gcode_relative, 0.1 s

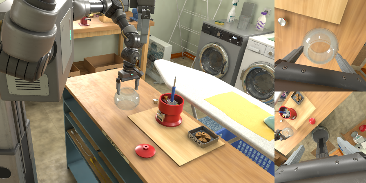R 379 -77 579, 0 0 -100, 0 -100 0, 110. L 386 412 101, 0 0 -100, -87 -50 0, 108. Base. Camera 283 -896 828, 11 87 -49, 99 -7 8

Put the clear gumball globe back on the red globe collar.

T2 G91 G1 X0.0 Y0.5 Z-0.5 A0.0 B0.0 C0.0 S78.5
